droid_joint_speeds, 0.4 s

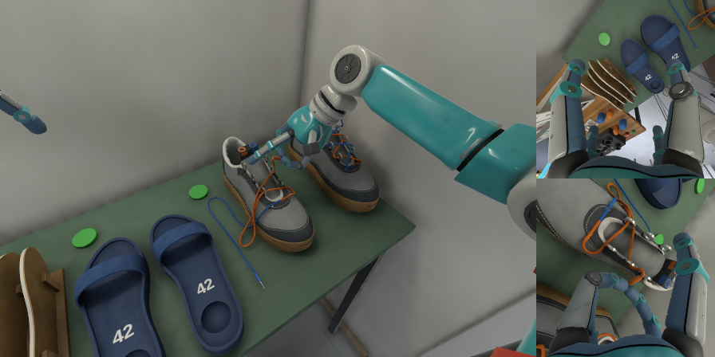R joints 7 17 4 89 42 -78 0, 453 -309 120, 34 40 -85, 94 -12 32, 0, tips 0 -5 112, 80 0 119, 0 6 112, -86 0 117. L joints 74 30 -69 84 -101 89 -23, 479 88 312, 0 0 -100, 0 -100 0, 126, tips 0 73 123, 73 0 123, 0 -73 123, -73 0 123. Torso joints 665. Base. Head -36 44. Camera 142 -48 462, 58 -42 -70, -59 -81 0

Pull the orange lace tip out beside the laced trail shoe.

[0.05, 0.01, -0.17, 0.51, -0.52, -0.37, 0.40, 1.00, 0.000, 0.000, 0.000, 0.000, 0.000, 0.000, 0.000, 0.000, 0.000, 0.000, 0.000, 0.000, 0.00, 0.00, 0.00, 0.00, 0.00, 0.00, 0.00, 0.00, 0.000, 0.000, 0.000, 0.000, 0.000, 0.000, 0.000, 0.000, 0.000, 0.000, 0.000, 0.000, 0.000, 0.000, 0.000, 0.000, 0.00, 0.00]
